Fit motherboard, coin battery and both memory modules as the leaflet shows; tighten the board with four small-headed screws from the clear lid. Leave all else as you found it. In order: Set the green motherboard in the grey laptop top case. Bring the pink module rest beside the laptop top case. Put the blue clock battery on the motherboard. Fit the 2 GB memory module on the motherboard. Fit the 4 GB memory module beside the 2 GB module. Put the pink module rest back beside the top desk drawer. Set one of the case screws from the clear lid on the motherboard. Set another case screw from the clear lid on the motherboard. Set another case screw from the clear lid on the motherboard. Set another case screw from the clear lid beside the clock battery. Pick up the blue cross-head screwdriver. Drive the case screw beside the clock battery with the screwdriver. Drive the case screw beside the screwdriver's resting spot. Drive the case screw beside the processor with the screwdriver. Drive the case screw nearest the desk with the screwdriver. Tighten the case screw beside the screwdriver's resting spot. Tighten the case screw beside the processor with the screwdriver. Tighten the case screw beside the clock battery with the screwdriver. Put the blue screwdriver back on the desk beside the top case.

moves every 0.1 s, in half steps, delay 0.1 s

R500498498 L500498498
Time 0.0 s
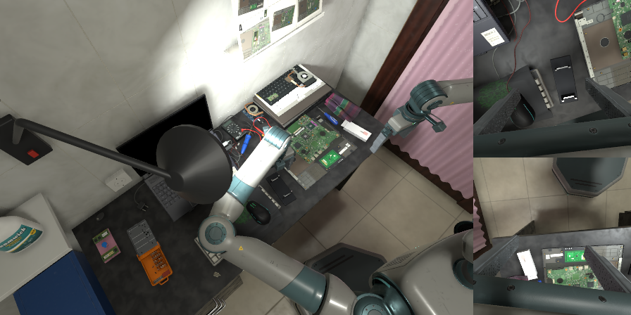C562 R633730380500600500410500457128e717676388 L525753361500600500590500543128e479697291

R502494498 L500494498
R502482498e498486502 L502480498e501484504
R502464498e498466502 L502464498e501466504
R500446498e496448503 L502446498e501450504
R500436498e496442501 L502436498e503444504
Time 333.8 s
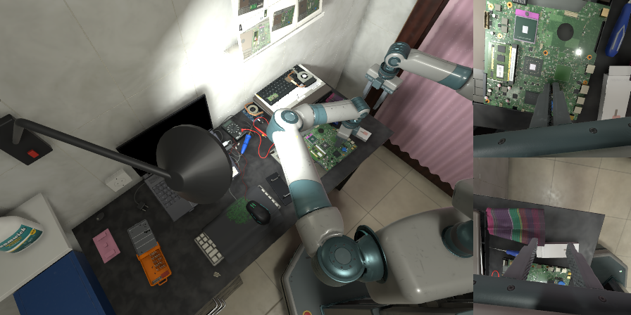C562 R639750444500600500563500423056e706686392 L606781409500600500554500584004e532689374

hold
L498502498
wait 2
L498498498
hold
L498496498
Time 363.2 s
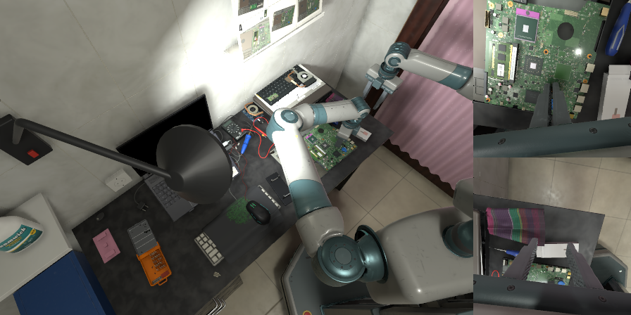C562 R639750444500600500563500423056e706686392 L606780409500600500554500584004e532689374

hold
hold
L498498498
L497496496
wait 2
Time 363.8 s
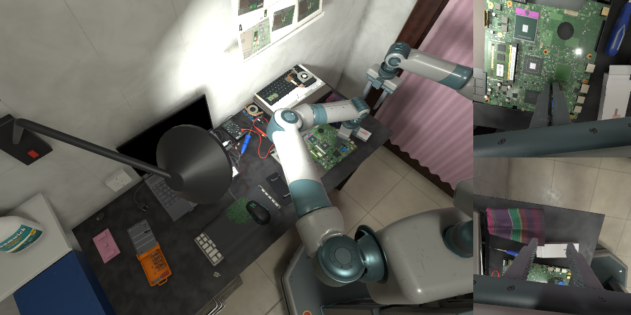C562 R639750444500600500563500423056e706686392 L606780409500600500554500584004e532689374

hold
L498498498
L498500498
L498502498
L500502498
hold
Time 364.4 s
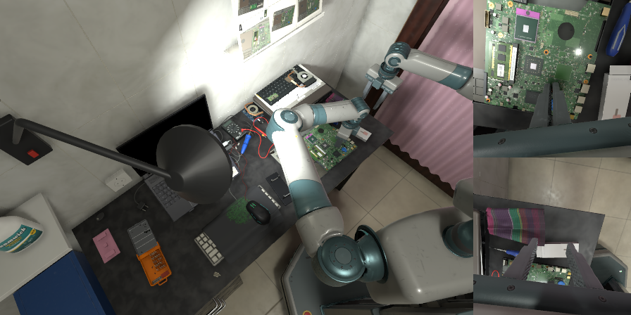C562 R639750444500600500563500423056e706686392 L606781409500600500554500584004e532689374

hold
L500498498
L500496498
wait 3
L498498498
L498500498
L498502498
L500502498
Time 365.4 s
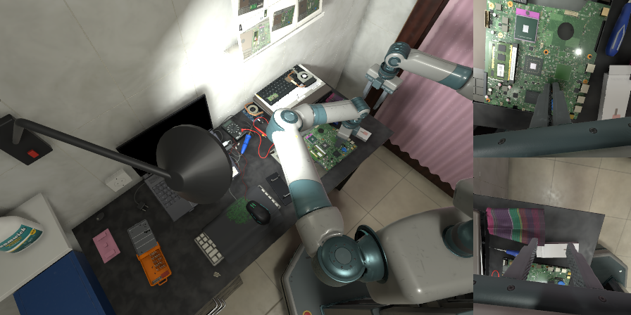C562 R639750444500600500563500423056e706686392 L606780409500600500554500584004e532689374

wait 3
L498500498
L498502498
hold
hold
L500498498
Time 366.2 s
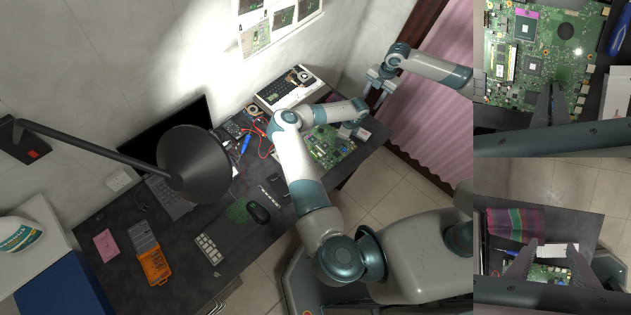C562 R639750444500600500563500423056e706685392 L606781409500600500554500584004e532690374

L500496498
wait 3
L500500498
hold
L500502498
hold
hold
L498498498
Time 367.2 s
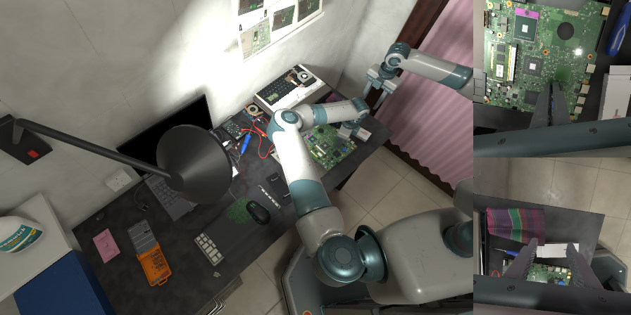C562 R639750444500600500563500423056e706685392 L606781409500600500554500584004e532690374

L498496498
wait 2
L499498496
hold
L499500496
L498502498
hold
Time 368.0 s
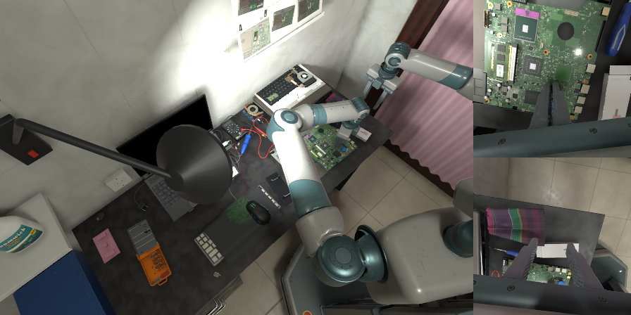C562 R639750444500600500563500423056e706686392 L606781409500600500554500584004e532689374

hold
L498498498
L498496498
hold
L500496498
hold
L500500498
hold
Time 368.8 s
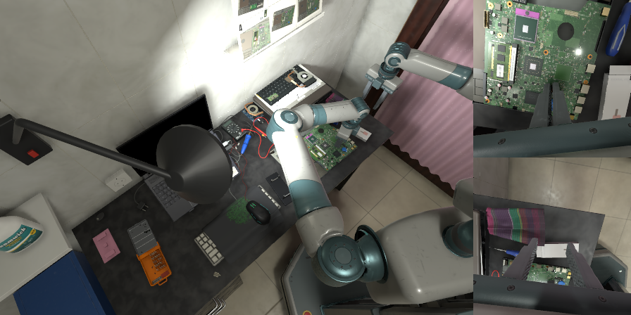C562 R639750444500600500563500423056e706686392 L606781409500600500554500584004e532689374

L500502498
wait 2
L498498498
L498496498
L499496496
L499496496e504496501
hold
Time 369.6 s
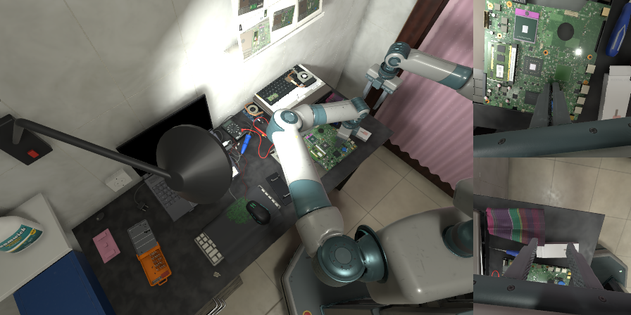C562 R639750444500600500563500423056e706686392 L606781409500600500554500584004e532690374

L500500498
hold
L500502498
hold
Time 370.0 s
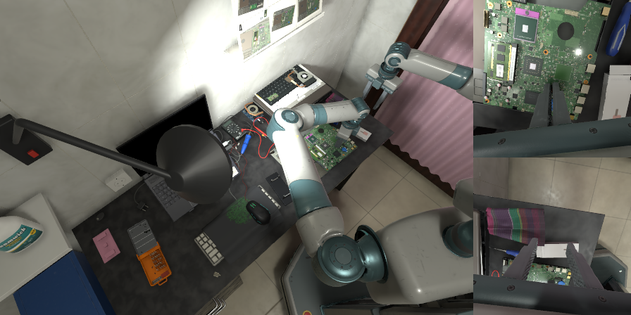C562 R639750444500600500563500423056e706686392 L606781409500600500554500584004e532689374

hold
L498498498
L498496498
L497496496
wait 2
L500500498
hold
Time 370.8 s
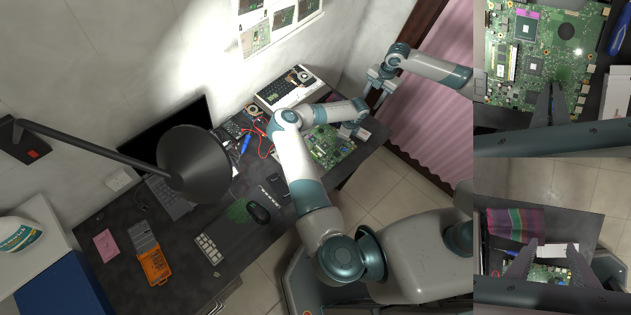C562 R639750444500600500563500423056e706686392 L606781409500600500554500584004e532689374

L500502498
hold
hold
L498498498
L498496498
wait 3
L499500496
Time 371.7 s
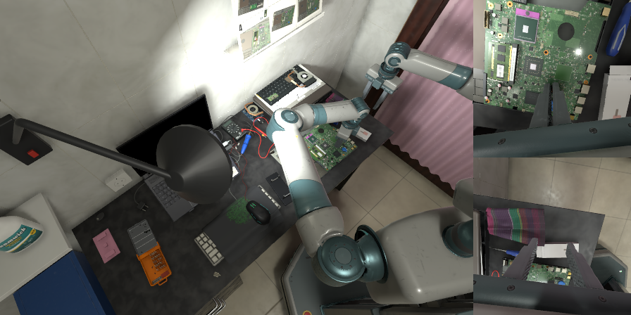C562 R639750444500600500563500423056e706686392 L606781409500600500554500584004e532689374

hold
L499502496
hold
hold
L498498498
L498496498
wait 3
L500500498
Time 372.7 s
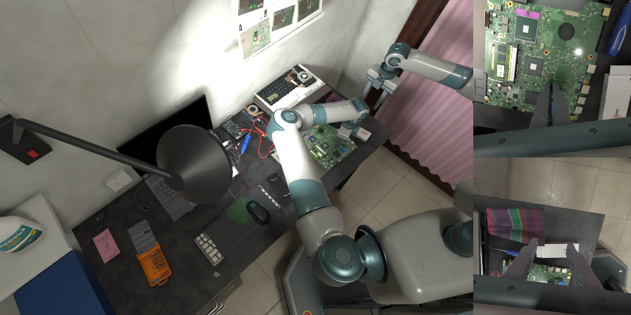C562 R639750444500600500563500423056e706686392 L606781409500600500554500584004e532689374

hold
L500502498
hold
hold
L498498498
L498496498
L500496498
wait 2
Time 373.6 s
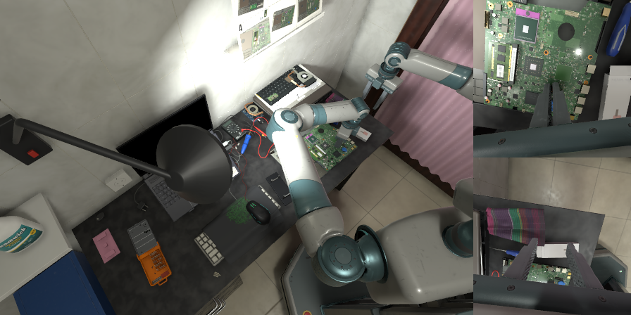C562 R639750444500600500563500423056e706686392 L606781409500600500554500584004e532689374

L500500498
hold
L499502496
hold
hold
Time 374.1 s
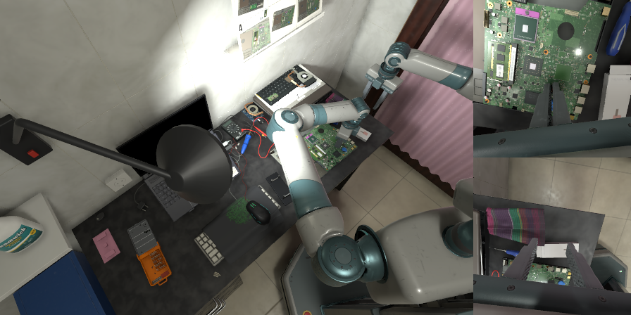C562 R639750444500600500563500423056e706686392 L606781409500600500554500584004e532689374

L498498498
L498496498
hold
hold
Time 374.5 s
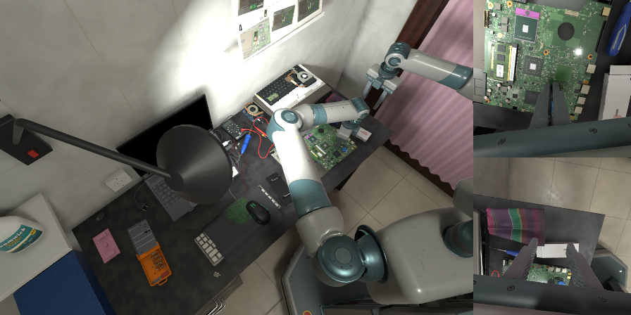C562 R639750444500600500563500423056e706686392 L606781409500600500554500584004e532689374

L499498496
hold
L500500498
L500502498
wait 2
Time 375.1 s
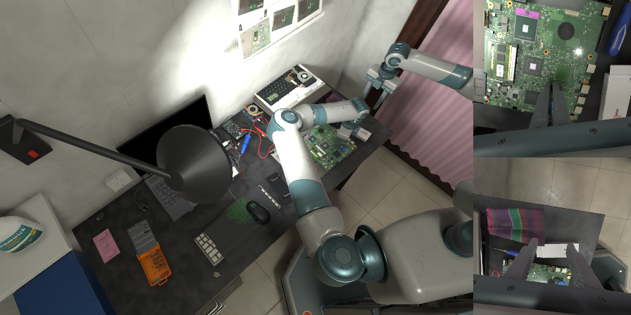C562 R639750444500600500563500423056e706686392 L606781409500600500554500584004e532689374

L497498496
L498496498
hold
hold
hold
